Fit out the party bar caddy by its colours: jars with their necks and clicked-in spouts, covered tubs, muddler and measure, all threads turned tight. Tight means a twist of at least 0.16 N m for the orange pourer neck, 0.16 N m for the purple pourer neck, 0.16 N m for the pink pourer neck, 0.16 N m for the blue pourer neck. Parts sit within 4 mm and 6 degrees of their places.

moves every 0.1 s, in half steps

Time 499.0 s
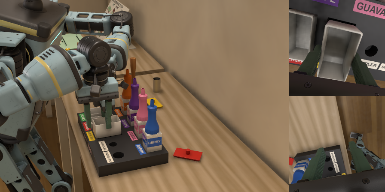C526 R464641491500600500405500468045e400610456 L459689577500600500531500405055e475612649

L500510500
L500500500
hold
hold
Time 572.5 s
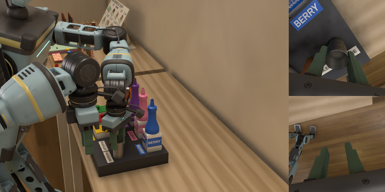C526 R461641459500600500531500405031e396608424 L473690539500600499448499415036e469618614

L500532500
L500528500
L500518500
L500506500500500500514
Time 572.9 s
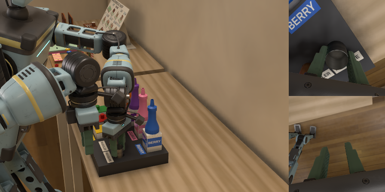C526 R461641459500600500531500405031e396608424 L472696539500600499448499415036e468622614

hold
hold
hold
hold
hold
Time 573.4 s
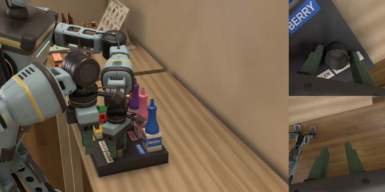C526 R461641459500600500531500405031e396608424 L472696539500600499448499415050e468622614

L500482500
L500462500
L500434500e504456504
L500410500e504444506
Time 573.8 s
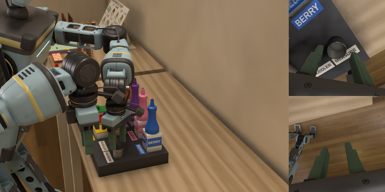C526 R461640459500600500531500405031e396608424 L473686539500600499448499415050e469617614

L500394500e502440508
L498392506500500502530e500442512
L501398530e503442532
L504410558
